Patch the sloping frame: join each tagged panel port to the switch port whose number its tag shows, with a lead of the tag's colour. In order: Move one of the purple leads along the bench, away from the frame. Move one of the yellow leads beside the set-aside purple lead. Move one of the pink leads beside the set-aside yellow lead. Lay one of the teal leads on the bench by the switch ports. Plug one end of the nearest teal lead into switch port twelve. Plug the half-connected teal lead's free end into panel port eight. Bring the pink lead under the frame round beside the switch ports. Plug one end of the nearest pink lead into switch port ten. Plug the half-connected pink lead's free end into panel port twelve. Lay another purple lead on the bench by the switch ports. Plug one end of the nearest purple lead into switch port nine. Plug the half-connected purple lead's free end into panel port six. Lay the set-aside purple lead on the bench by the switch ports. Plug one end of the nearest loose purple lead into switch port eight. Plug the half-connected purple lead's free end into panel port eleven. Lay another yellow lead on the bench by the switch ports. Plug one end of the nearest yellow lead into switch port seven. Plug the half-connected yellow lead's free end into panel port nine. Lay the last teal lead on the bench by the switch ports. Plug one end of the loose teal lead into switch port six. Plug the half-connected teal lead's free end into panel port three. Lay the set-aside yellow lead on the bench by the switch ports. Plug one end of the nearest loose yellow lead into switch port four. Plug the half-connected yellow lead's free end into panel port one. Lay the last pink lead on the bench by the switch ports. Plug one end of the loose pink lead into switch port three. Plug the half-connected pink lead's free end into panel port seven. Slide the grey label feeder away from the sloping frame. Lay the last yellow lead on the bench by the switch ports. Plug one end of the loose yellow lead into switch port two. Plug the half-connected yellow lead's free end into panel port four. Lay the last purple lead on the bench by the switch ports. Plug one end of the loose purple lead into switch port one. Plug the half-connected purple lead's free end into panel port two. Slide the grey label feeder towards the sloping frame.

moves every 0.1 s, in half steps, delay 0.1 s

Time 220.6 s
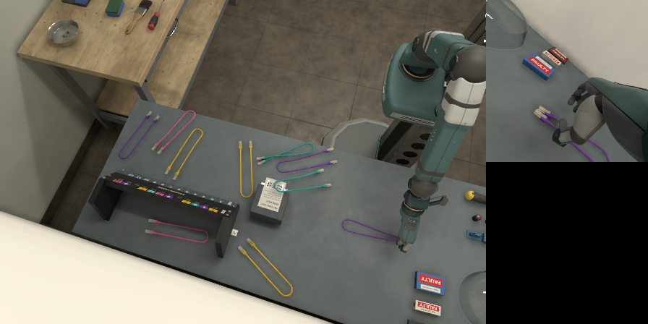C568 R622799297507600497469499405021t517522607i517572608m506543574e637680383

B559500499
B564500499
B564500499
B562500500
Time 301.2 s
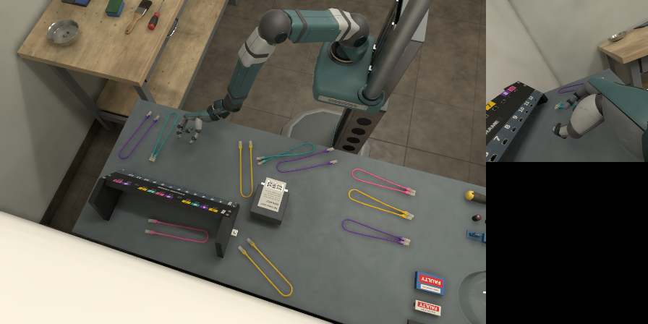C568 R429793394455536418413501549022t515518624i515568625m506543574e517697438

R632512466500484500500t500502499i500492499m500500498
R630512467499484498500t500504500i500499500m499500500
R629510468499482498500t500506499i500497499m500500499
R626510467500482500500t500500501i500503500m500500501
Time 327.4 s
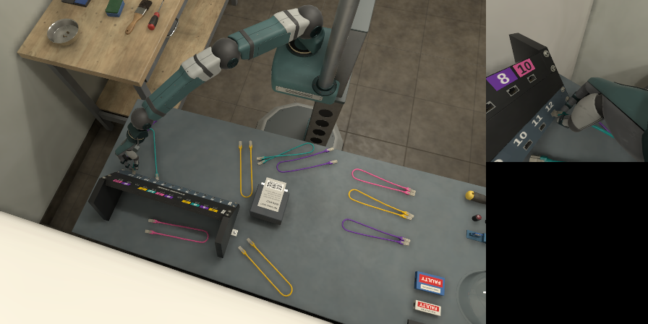C568 R381794365511588453402518510001t515535624i516558625m507545563e477721434

Rt500502499i500498499
Rt500498500i500502500
R500500500t500496500i499504500
R501500502496502502500t500496500
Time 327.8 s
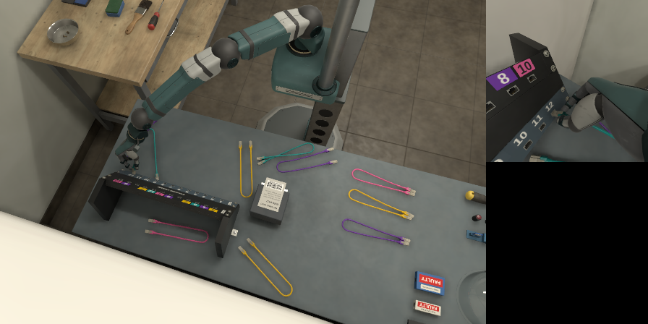C568 R381794365511588453402518510003t514534624i516559625m507545563e477721434

R503502505486510509500i500503500
R507502510475516516500i500502500m500499504
R511502515468518522500t501500500
R509504515465520523500t501500500m500499508
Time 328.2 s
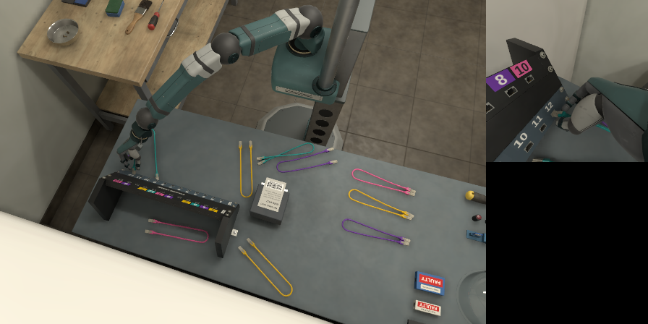C568 R381795365503584445402513515009t514530624i515562625m507545563e478714435

R509506515462518522500m500500505
R509506514463516520500
R507504510470512516500m499500503
R505504506478508510500t500504500i500495500m499500505
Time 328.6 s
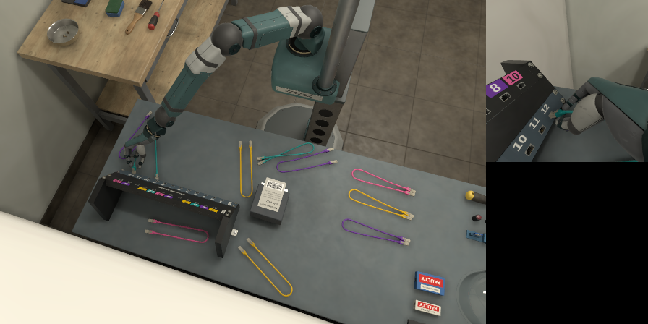C568 R383795367483566427403503525008t515530624i515563625m507544570e479708437

R502502504489504505500
Rt500504500i500495500m500500502
Rt500504500i500498500
Ri500500499
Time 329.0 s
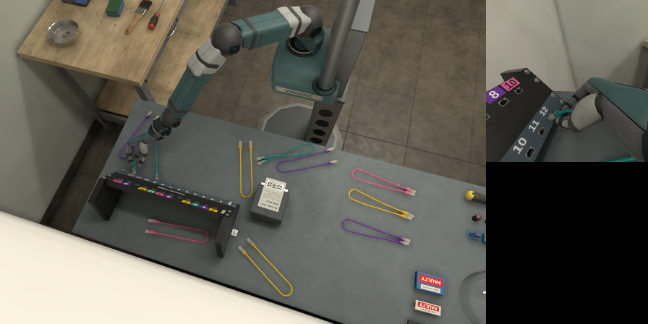C568 R383795368477557421404501529003t515534624i516560626m506544574e479708437

Rt500503500
Rt500504500
Ri500501500
Rt500504500
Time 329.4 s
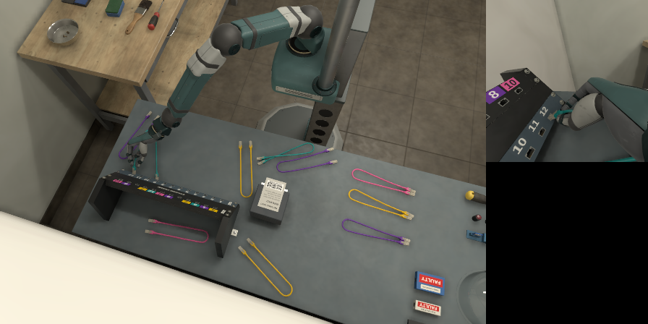C568 R383795368477557421404501529000t515537624i516560625m506543574e479708437

Rt500500499
Rt500504499i500496499m500500499
Rm500500497
hold
Rm500500497
R502500499i501496499m500500497
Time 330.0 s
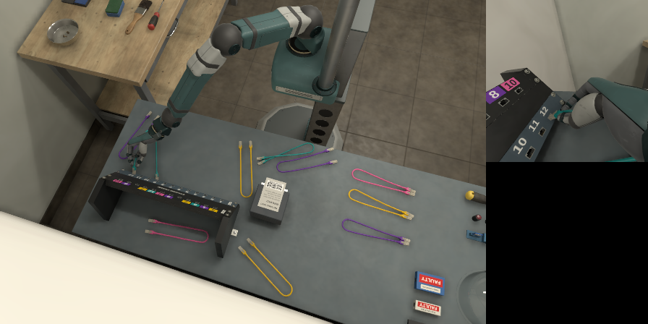C568 R383795368477557421404501529000t515539624i516559625m506544572e479708437

R503496496t501504499m500500497
R504494494m500500497
R505494491m500500497
R504494489498500501500
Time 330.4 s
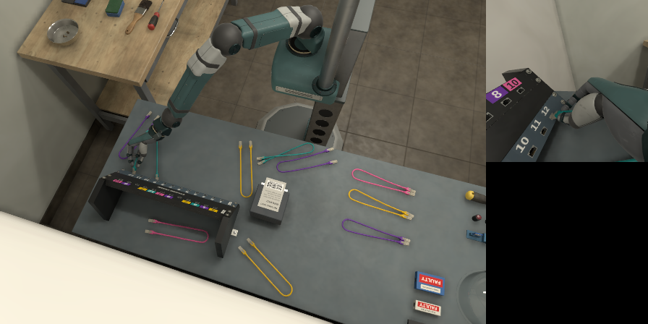C568 R383794368478557421404501528000t515540624i516559625m506544569e479708437

R500498491t501504499
R498502492500500500500
R498506492t500504498i500497499
R498506492t500505498i500496499
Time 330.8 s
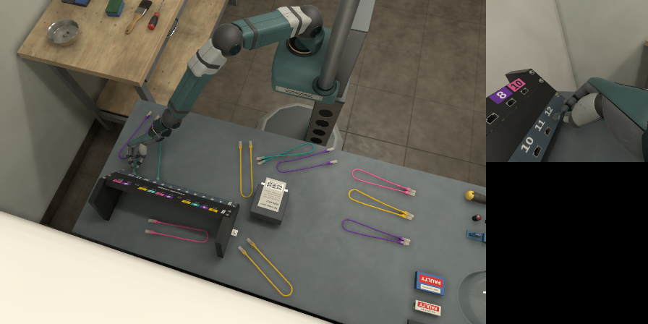C568 R383794366478557421404501528000t515541624i516558625m506544566e480708436

R498506492t500506498i500495499m500501499
R498506492501500497500t501507498i501494499m500501498
Rt501508498i501493498m500501498
R501506493500500500500t501509497i501492497m500500498
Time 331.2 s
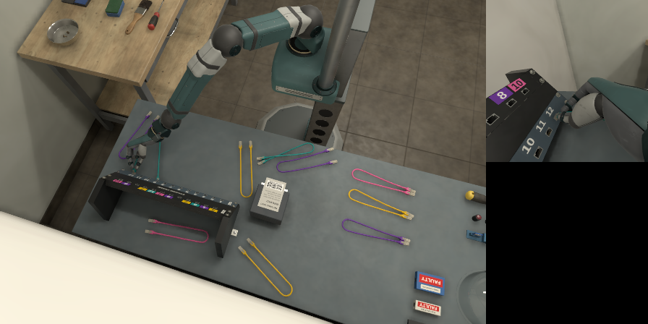C568 R383794365478557421404502528000t515541624i516557625m506545565e479709436

hold
hold
R501506497m500500499
R502506499
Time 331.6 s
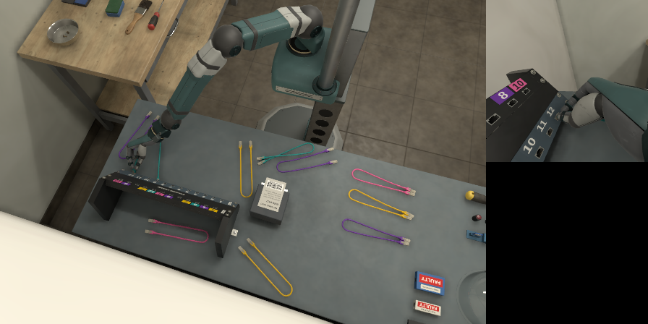C568 R383794365478557421404502528000t516541624i516556624m506545564e479709436

R503502501
R504502503
hold
R504502503
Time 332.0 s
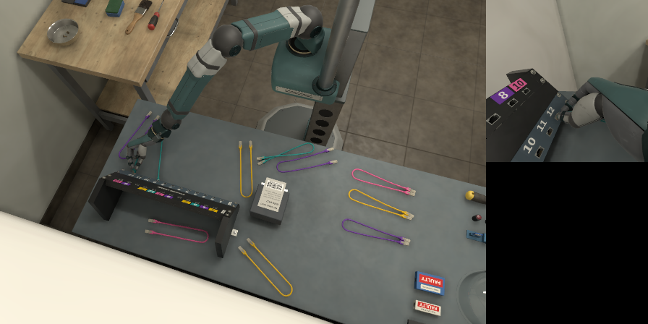C568 R383794365478557421404502528000t516542624i516557624m506545563e480708436

hold
hold
R500500500
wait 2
R501500502
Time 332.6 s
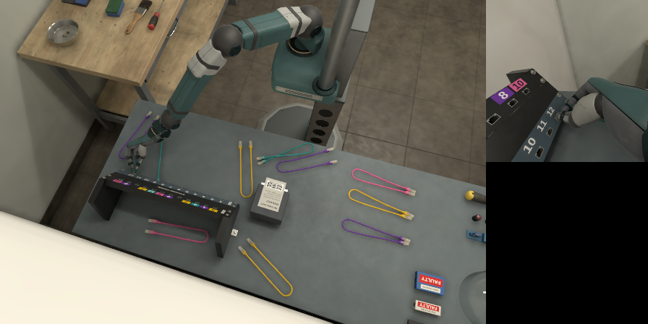C568 R383794365478557421404502528000t516542624i516557624m506545563e480708436

Rt500508497i501493498
R502502504t500501499i501498499m500500502
Rt499491500i499506500m500499504
R502502504t499486501i499510501m500499510
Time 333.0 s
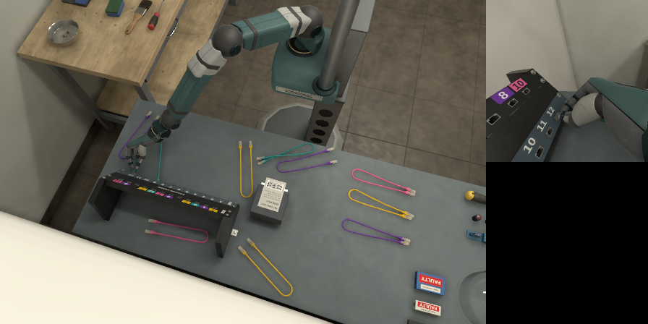C568 R383794365478557421404502528000t516542624i516557624m506545563e480708436

Rt499485501i499510501m500499510
Rt500491501i499507501m500500508
Ri500502500m500500505
Rm499501504
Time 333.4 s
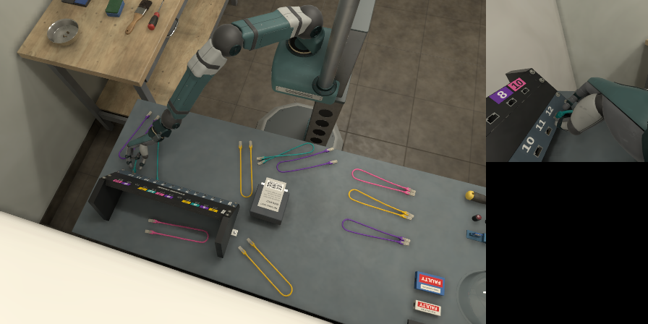C568 R384794365478557421404502528013t515527625i515567625m507543573e480708436

R500496500i500499500
R503484501
R507470501
R512458501
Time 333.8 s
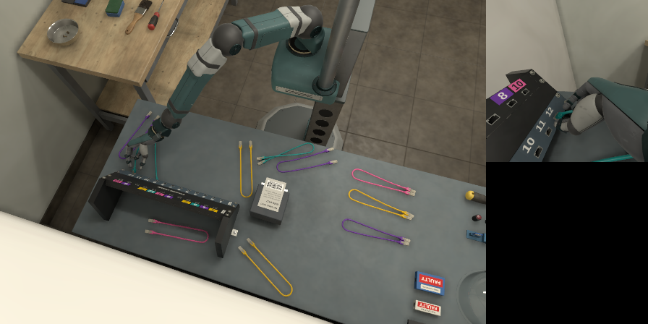C568 R384792366478557421404502528014t515526625i515567625m506544576e480707436

R515454504m500500499
R515458504m500500498
R512468503
R506482499
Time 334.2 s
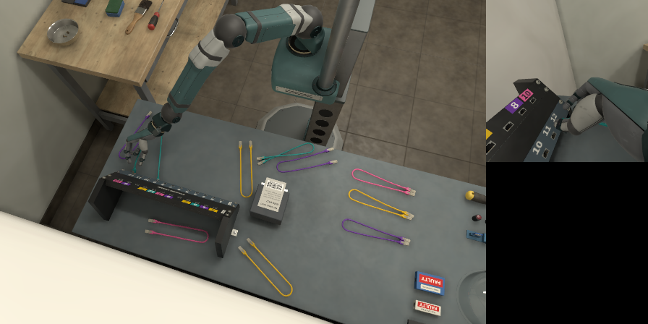C568 R386784367478557421404502528014t515526625i515567626m506544576e483699438

R502494499
hold
hold
hold
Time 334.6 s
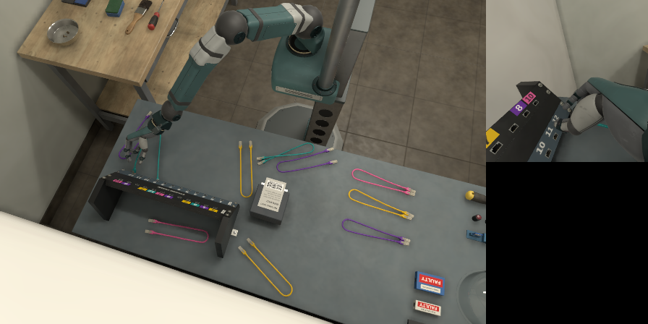C568 R387782367478557421404502527014t515526625i516567625m506544575e484697438

hold
hold
hold
hold
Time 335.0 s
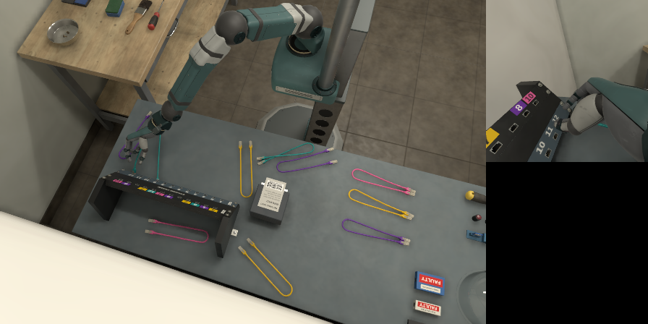C568 R387782367479557421404502527014t515526625i516567625m506544575e484697438

hold
R509510509498502501500
R520520519495502503500
R529530528491504504500
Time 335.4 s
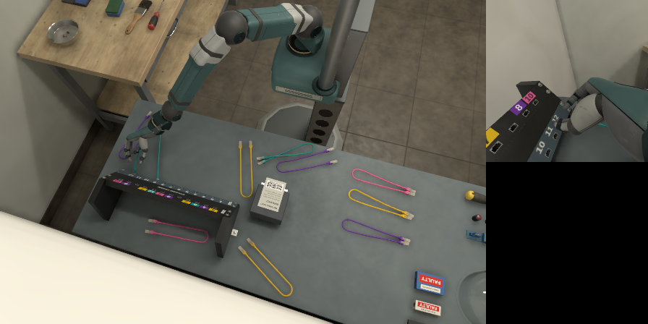C568 R388782367478556420404502528014t515526625i516567625m506544575e484697438

R533536533490504502500
R536540534490506502500
R536538534488504503500
R536540534489504505500
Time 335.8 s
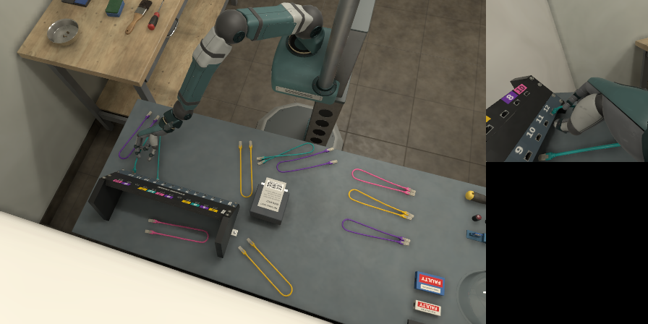C568 R394789374474551418405502531014t515526625i516567625m506544575e483697439

R538538533491504504500t500502500i500499500
R548532522495500503500
R561524502498496501500
R572506470508488498500
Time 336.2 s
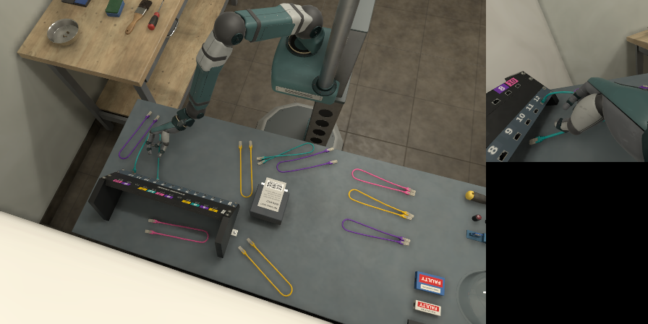C568 R400796380471545415406501533013t515527625i516566625m506544575e482699439

R579488443518480496500
R589474425526472494500
R594472418529470495500
R593472416529468495500
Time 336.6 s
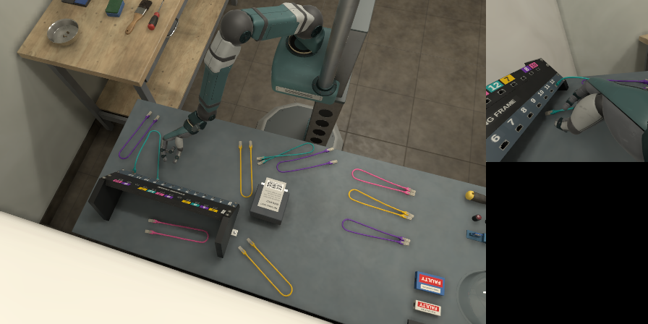C568 R418796371483554418402500520012t515528625i516566625m506544575e489692435

R590474420527468496500
R579478429523472498500
R564482443517478499500
R547486458513484499500
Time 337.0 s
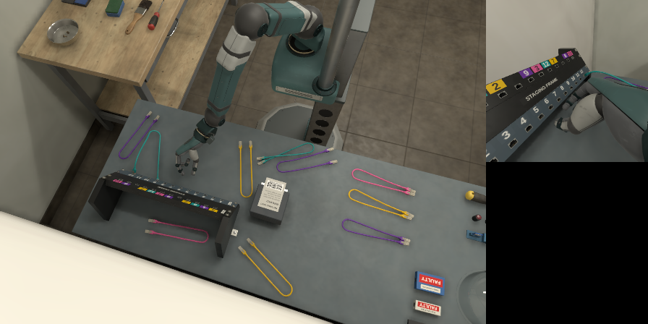C568 R437791356501569428400500499012t515528625i516566625m506544575e500684431

R533492471508488498500
R519496484
hold
R502498499500500500500
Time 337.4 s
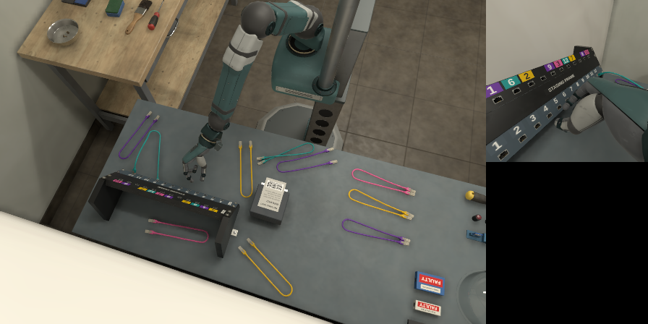C568 R445790350508574433401501490012t515528625i516566625m506544575e504682429

hold
B501500500
B508500501
B522500501
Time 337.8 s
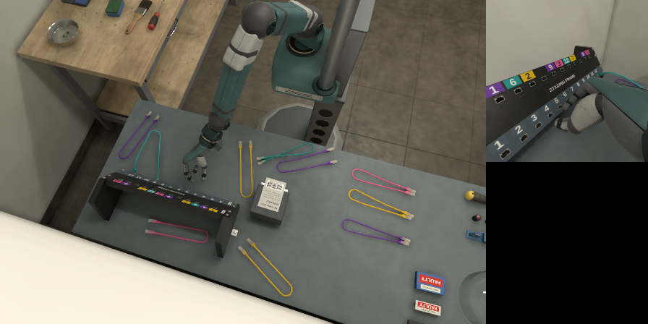C568 R445789350508574433401501490012t515528625i516566625m506544575e504682429

R496502502 B537500501
B550500501
B557500501
B560500502
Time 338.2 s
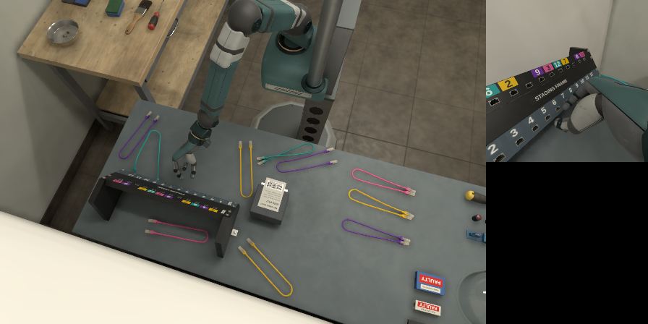C568 R435790353508574433401501490012t515528625i516566625m506544575e491682433

B557500502
B550500502
B537500501
R504498498 B523500501
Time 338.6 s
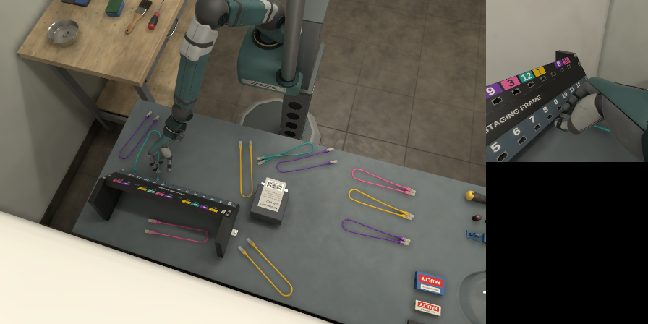C568 R412790359508574433401501489012t515528625i516566625m506544575e469682440

hold
hold
hold
hold
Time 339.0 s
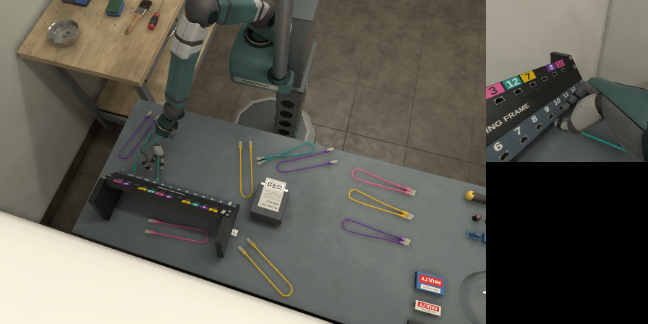C568 R405790361508574433401501489012t515528625i516566625m506544575e463682441

hold
hold
hold
R500514500
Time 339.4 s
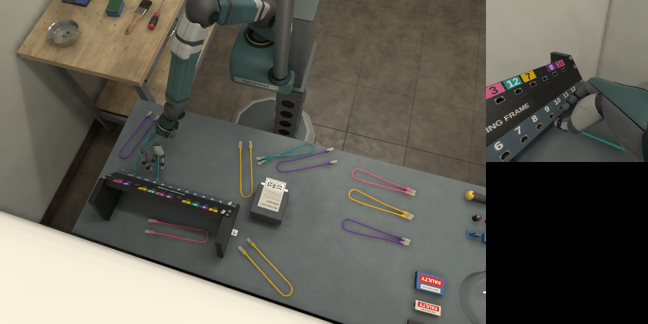C568 R405790361508574433401501489012t515528625i516566625m506544575e464682442

R498530501
R498548501
R499556503
R499550503
